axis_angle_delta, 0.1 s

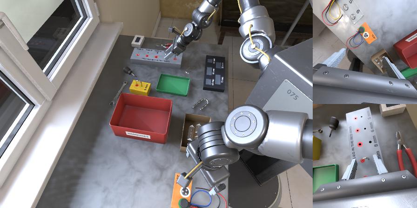R 203 -695 63, 49 -37 -79, -61 -80 0, 48. L 457 -17 258, 0 0 -100, 0 -100 0, 110. Camera 623 72 846, -22 -51 -83, -90 44 -4

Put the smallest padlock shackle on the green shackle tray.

right position: 0.0 0.0 0.0; gripper: 0.8
left position: 0.0 0.0 0.0
